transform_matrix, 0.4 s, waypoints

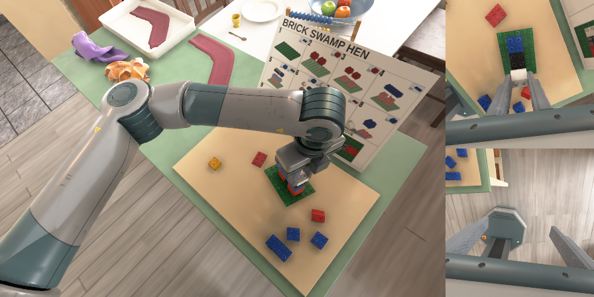R 449 -141 1127, 0 0 -100, 0 -100 0, 128. L 668 252 939, 0 0 -100, 99 -16 0, 31. Camera 444 119 1532, 17 47 -86, 82 -56 -15
right matrix: 1.000 -0.001 -0.002 0.449 -0.001 -1.000 -0.001 -0.141 -0.002 0.001 -1.000 1.127; gripper: 0.128
left matrix: 0.163 0.987 0.002 0.668 0.987 -0.163 -0.001 0.252 -0.001 0.002 -1.000 0.939; gripper: 0.031

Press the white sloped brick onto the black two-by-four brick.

right matrix: 1.000 0.000 -0.002 0.449 0.000 -1.000 0.000 -0.141 -0.002 0.000 -1.000 1.127
left matrix: 0.172 0.985 0.000 0.668 0.985 -0.172 -0.001 0.252 -0.001 0.001 -1.000 0.931; gripper: 0.000
